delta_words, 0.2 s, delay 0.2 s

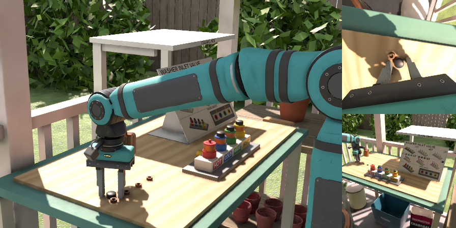R -140 492 996, 0 100 -1, -99 0 17, 40. Base. Camera 517, 1 27 96, 100 -2 0

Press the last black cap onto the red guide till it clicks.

R up 9 away 1 close 22 B500500500
